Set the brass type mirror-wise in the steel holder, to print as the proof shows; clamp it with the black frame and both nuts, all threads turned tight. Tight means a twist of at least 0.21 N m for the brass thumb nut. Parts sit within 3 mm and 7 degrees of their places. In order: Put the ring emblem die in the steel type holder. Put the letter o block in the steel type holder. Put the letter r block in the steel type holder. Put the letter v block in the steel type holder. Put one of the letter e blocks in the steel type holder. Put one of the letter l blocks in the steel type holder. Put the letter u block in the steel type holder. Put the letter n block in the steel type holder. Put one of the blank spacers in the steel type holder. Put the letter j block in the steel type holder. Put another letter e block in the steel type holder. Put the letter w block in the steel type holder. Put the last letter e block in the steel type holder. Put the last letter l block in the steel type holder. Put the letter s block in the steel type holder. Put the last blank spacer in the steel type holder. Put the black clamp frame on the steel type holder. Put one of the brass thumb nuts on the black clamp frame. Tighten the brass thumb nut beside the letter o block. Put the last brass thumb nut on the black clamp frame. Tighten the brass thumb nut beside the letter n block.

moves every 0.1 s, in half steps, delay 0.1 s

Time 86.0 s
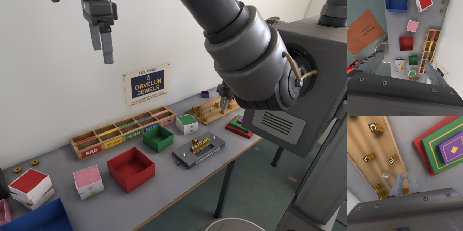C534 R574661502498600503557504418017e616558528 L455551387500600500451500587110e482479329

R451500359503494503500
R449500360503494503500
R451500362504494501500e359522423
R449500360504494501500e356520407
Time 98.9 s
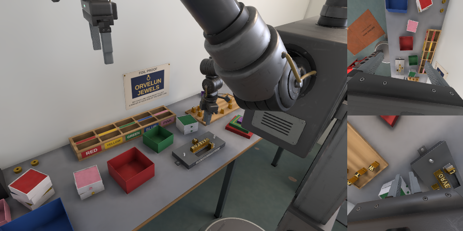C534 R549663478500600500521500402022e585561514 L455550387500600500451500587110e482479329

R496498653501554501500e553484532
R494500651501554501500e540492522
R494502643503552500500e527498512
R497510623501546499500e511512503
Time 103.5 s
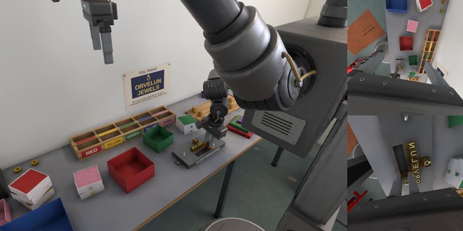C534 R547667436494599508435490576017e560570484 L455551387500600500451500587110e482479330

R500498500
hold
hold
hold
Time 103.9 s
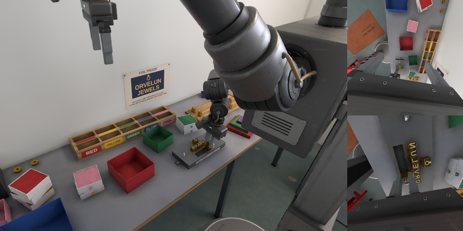C534 R547667436494599508435490576017e560570484 L455551387500600500451500587110e482479329

hold
R500504500
R500510500
R501512499
R503510497
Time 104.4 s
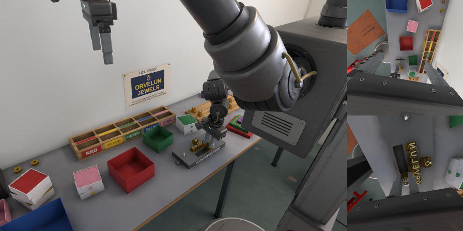C534 R547668436494599508435490576017e560571484 L455551387500600500451500587110e482479329

R503510500496498496500
R500512503489498492500
R500514506487500490500
R501512504489500492500
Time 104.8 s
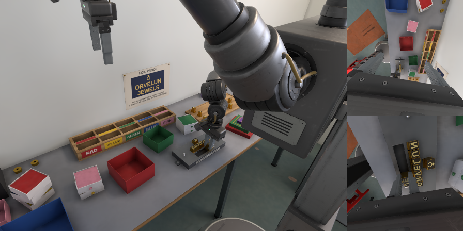C534 R547670436498600502434497575017e562573486 L455551386500600500451500587110e482479329

R501508504
hold
hold
hold
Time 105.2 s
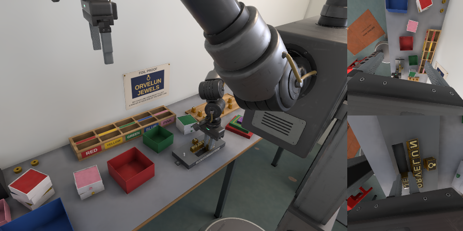C534 R547671436500600500434500576017e563574488 L455550386500600500451500587110e482479329

hold
R501502501500500500510
R501502501500500500505
hold
R499500501
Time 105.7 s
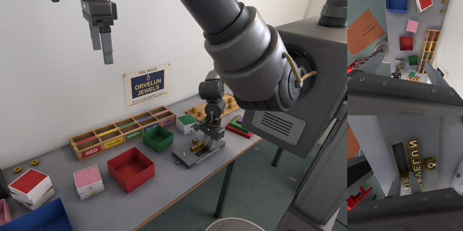C534 R547671436500600500434500576022e564574488 L455551387500600500451500587110e482479329

hold
hold
R500492500
R500476500
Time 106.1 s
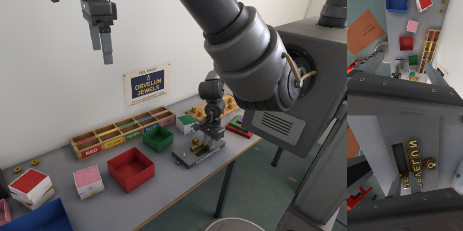C534 R547671437500600500435500576022e564574488 L455551387500600500451500587110e482479329

R502462513
R503454531500498500500
R505462566500496500500
R507478602500494500500e550458575
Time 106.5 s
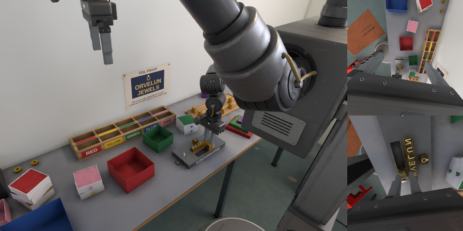C534 R547663442500600500434500575022e565567493 L455551386500600500451500587110e482479329

R510494633500492500500
R510500650500490500500
R511500654500490500500
R508500654500490500500
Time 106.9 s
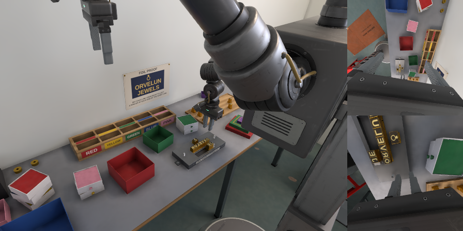C534 R549663465500600500430500571022e576563506 L455551387500600500451500587110e482479329

R508502646500490500500e573474555
R510508630500490500500
R507512599
R503514562501496501500
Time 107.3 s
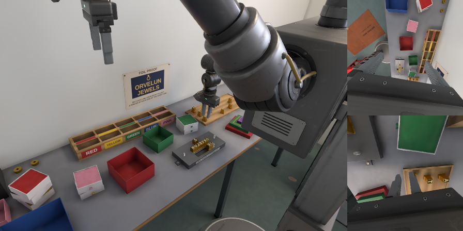C534 R550664492500600499425501567022e591558518 L455551387500600500451500587110e482480329

R500512528
hold
R500502503
hold
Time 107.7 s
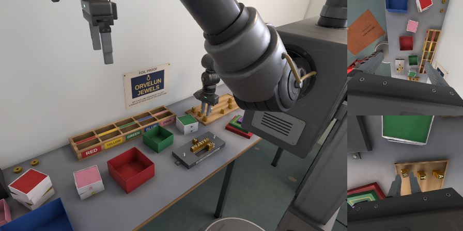C534 R550666498500600500425500566022e594559520 L455551387500600500451500587110e482479330

hold
hold
R501514499500498500500
R501526499
R501536499
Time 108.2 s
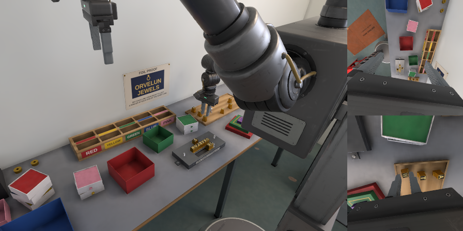C534 R551668498500600500424500565022e594561519 L455551387500600500451500587110e482480330

R500534500
R501522501
R503510500500498500478
R500500500
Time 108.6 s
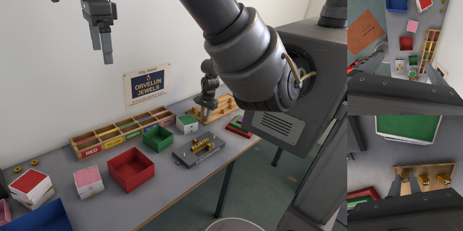C534 R551673498500600500424500565022e594564518 L455551387500600500451500587110e482480330

R500500500500500500500
hold
hold
hold
R500496500
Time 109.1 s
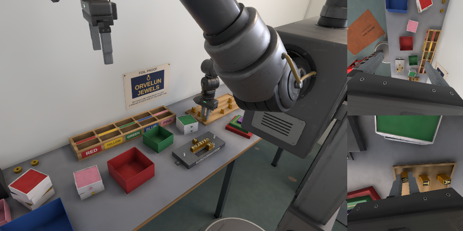C534 R551673498500600500424500565017e594564518 L455551387500600500451500587110e482480330

R500484500
R500468497
R499446493
R498434482e496452504
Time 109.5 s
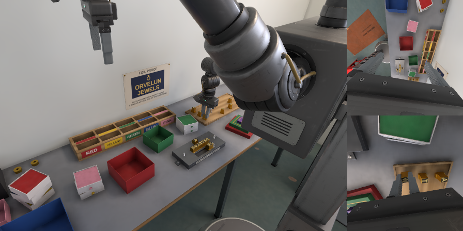C534 R551667498500600500424500565017e594560519 L455551387500600500451500587110e482480330

R495446456501504501500e484464496
R492470425501506501500e464484482
R489492391503508503500
R485496373504508504500
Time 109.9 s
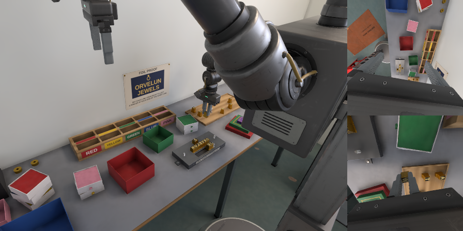C534 R549660486498600501426498567017e589556517 L455551387500600500451500587110e482479329

R485500359504510504500
R485500356504510504500
R483500354504510504500e403522408
R485498359504510504500e406522396
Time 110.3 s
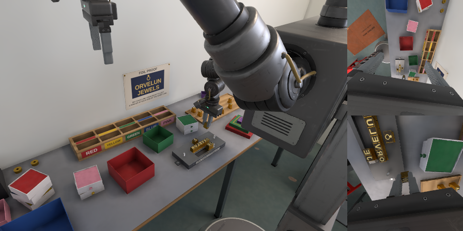C534 R546660458496600505431493572017e572561503 L455550387500600500451500587110e482479330

R485500370504508504500e416518395
R488502384503508503500e430518400
R491512421503506503500
R495526451
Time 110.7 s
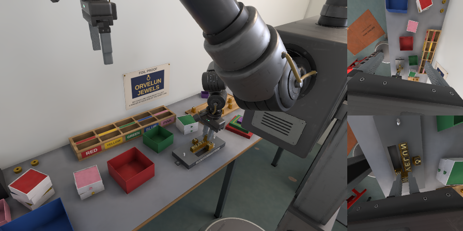C534 R544661436494600508435490575017e558565484 L455551386500600500451500587110e482479330

R500532480
R501530493
R500518500
hold
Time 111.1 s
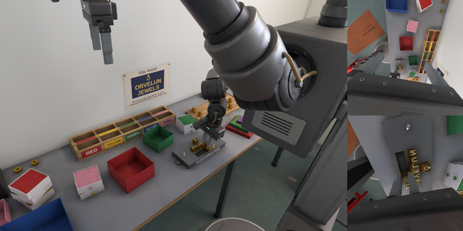C534 R544666433493599508435490575017e558570481 L455551387500600500451500587110e482479329

R500500500
hold
hold
R501500501500502500500
hold
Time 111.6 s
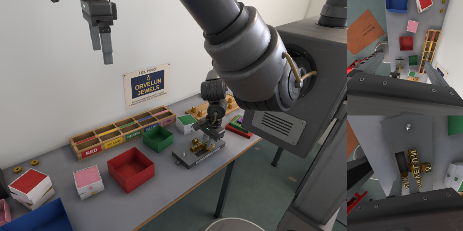C534 R544667433493599508435490575017e558570481 L455551386500600500451500587110e482479329

hold
hold
R501504501
R503510500
R503512500
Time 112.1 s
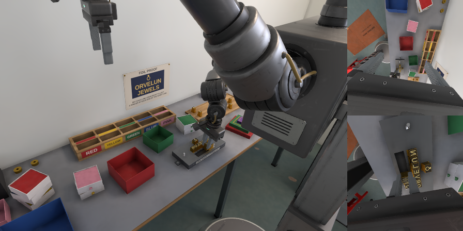C534 R544667433494599508436490576017e558571481 L455551387500600500451500587110e482479329

R504508499
R501510501496500496500
R501512504489500492500
R501514504487500490500
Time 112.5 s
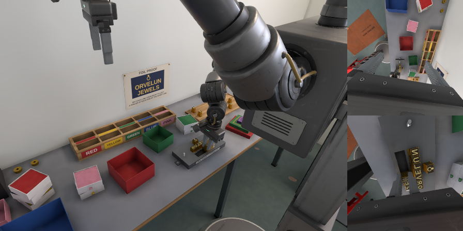C534 R544669433495600506436492576017e559572481 L455551386500600500451500587110e482479329

R501512504490500493500
R501508501493500496500
hold
R501502501
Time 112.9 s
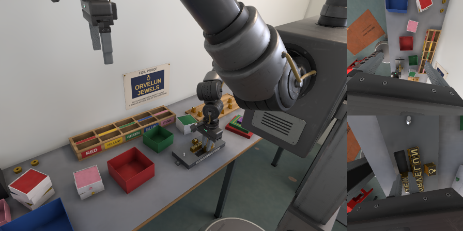C534 R544671434500600499435500576017e562574485 L455551387500600500451500587110e482479329

hold
hold
R500500500
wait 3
R500500500500500500510
R501500501500500500505
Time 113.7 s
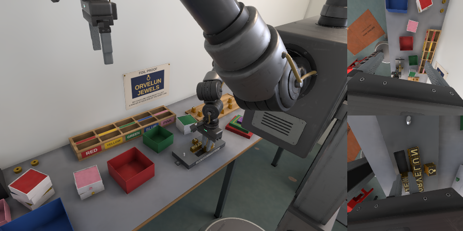C534 R544671434500600500435500576017e562574485 L455551387500600500451500587110e482479329

hold
hold
hold
hold
R500494500
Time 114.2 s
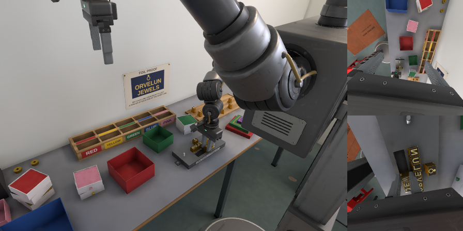C534 R544671434500600500435500576022e562574485 L455551387500600500451500587110e482479329

R501480501
R504464510500498500500
R512456528500494500500
R525460558501490499500
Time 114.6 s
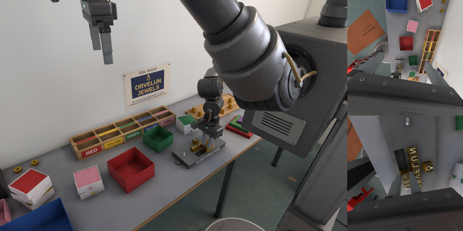C534 R545666436500600500434500575022e562570488 L455551386500600500451500587110e482479329

R540478593500484500500
R552492621500478500500e579470600
R561500641500474500500e600472607
R562500645500474500500e610470599
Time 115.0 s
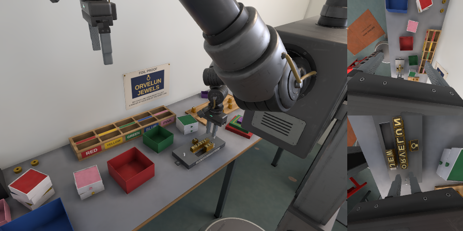C534 R554663457500600500425500566022e576564506 L455551387500600500451500587110e482479329

R561500647500474500500e621472594
R562500648500474500500e627472582
R562500645500474500500e625468570
R561498647500474500500
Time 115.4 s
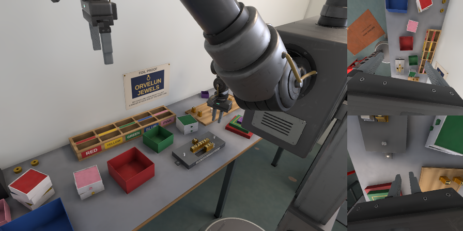C534 R565663486500600500415500552022e600558522 L455551387500600500451500587110e482479329

R561500647500472500500
R559502639501474499500e616498533
R555506627501476499500e599506522
R545510603500482500500e567502512
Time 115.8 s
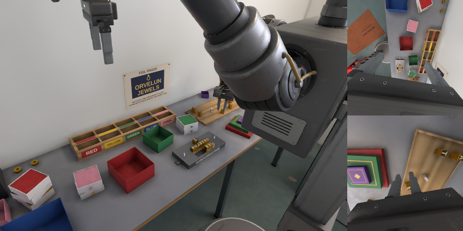C534 R575663510500600500408500539022e617555529 L455550387500600500451500587110e482479329

R527514566501488501500e534498505
R513514535501492501500e513502501
R504508513e503504500
Re500502500
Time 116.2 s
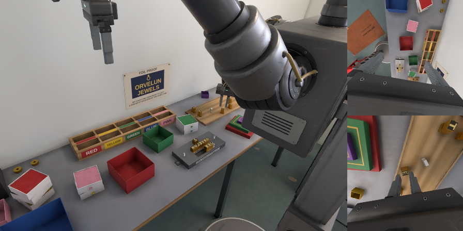C534 R580666522500600500405500531022e626556530 L455550387500600500451500587110e482479329

hold
hold
hold
hold
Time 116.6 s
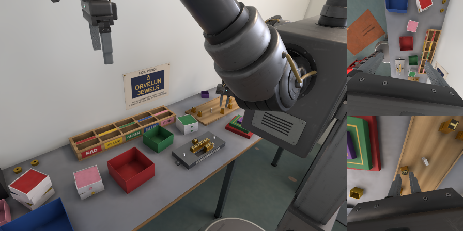C534 R580666522500600500405500531022e626556530 L455550387500600500451500587110e482479329

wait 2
R501514499e504520499
R501526499e506534497
R503536500e504538496
R499534501e497532494
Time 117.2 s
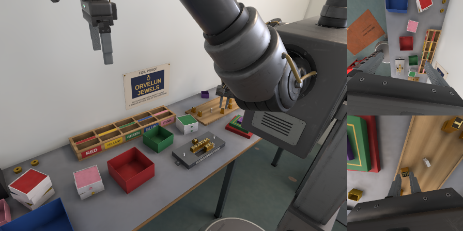C534 R581670522500600500405500531022e627561530 L455551387500600500451500587110e482479329

R500524500e496520496
R499510499500500500478
hold
hold
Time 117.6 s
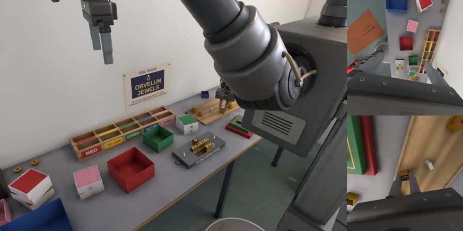C534 R580673522500600500405500531017e626563529 L455551387500600500451500587110e482479329

hold
R501496501
R500482500
R500466497
R497444492500494500500
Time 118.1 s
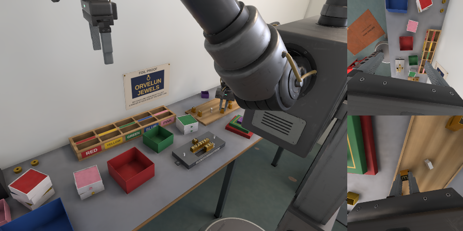C534 R581672522500600500405500531017e627562529 L455551387500600500451500587110e482479329

R493432479500484500500
R478446451500460497500
R467474420500436497500
R452494392500412494500e402494482
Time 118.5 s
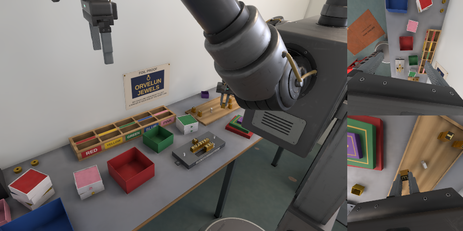C534 R579661518500600500402500520017e627556530 L455550387500600500451500587110e482479329

R444500375500398494500e378500470
R441500366501392496500e367500459
R441500363501390496500e364502447
R442498362503388497500e359504432
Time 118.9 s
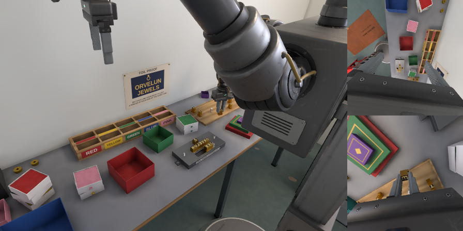C534 R568660492503600502414504449017e599555522 L455551387500600500451500587110e482479329

R442498365503388497500e359504415
R439500365503388497500
R439500365503390497500
R438500363503390500500
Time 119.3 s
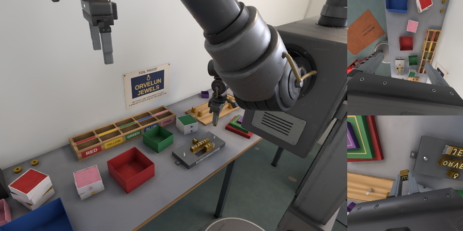C534 R558660469502600506463507407017e579556510 L455550387500600500451500587110e482479329

R441498366504392501500
R444498372503396503500
R448500384503406503500e441520403
R462512415501432501500e465532430
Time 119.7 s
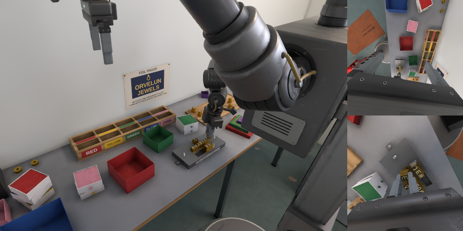C534 R546660443497600509534509406017e559557487 L455551387500600500451500587110e482479330

R475524445501456501500e484542456
R488532477501480501500e500546483
R497530494e508544497
R501520501e509530503
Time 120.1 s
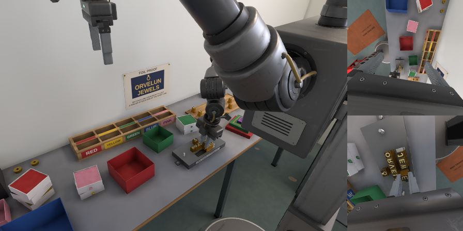C534 R541665431493599508564511424017e555567477 L455551387500600500451500587110e482479329

hold
R500500500500500500500
hold
hold
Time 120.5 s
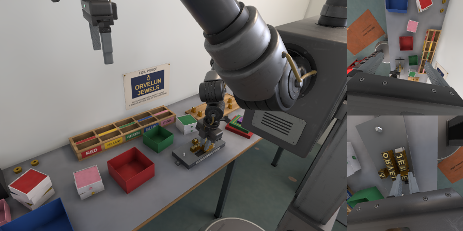C534 R541667431493599508564511424017e556568477 L455551387500600500451500587110e482479329

hold
R500504500500498500500
R499508499
R500510497
R501508496499500499500
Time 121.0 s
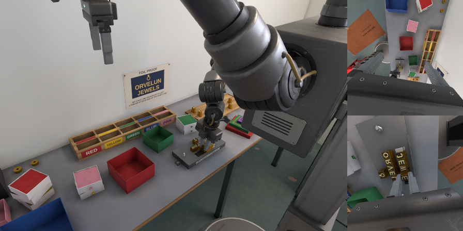C534 R541667431493599508565511425017e556569477 L455551387500600500451500587110e482479329

R503510500494500494500
R501514504489500492500
R501514507487500490500
R501512504489500492500
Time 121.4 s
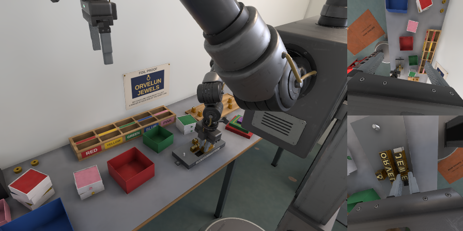C534 R541670431496600505565506424017e557570478 L455551386500600500451500587110e482479329

hold
R500502500
R500500500
hold
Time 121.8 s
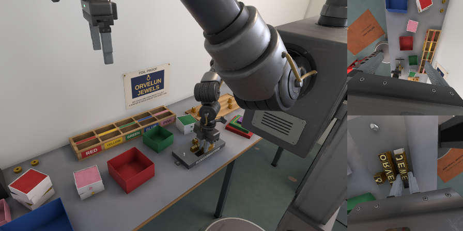C534 R541671431500600500565500424017e559572481 L455551387500600500451500587110e482479329

hold
R500500500500500500510
R500500500500500500505
hold
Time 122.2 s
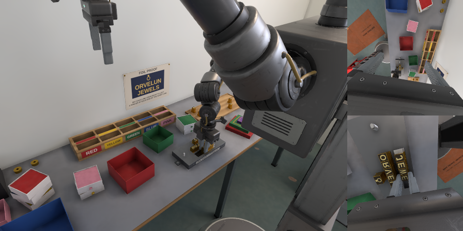C534 R541671431500600500565500424017e558572481 L455551387500600500451500587110e482479329

hold
R501490501
R501476501
R506462511
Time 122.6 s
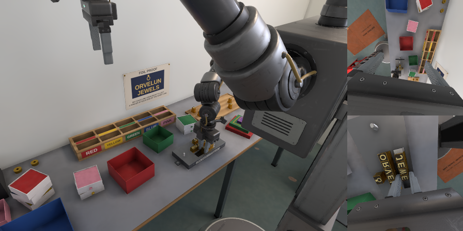C534 R541671431500600500565500424022e558572481 L455551387500600500451500587110e482479329

R513454527
R527462558
R543478590
R559494620500498500500
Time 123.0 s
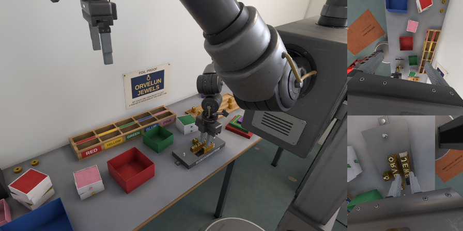C534 R543663436500600500565500424022e560565487 L455551386500600500451500587110e482479329

R566500632
R568500639e606476607
R566500638500498500500e613474597
R566500638e621474588
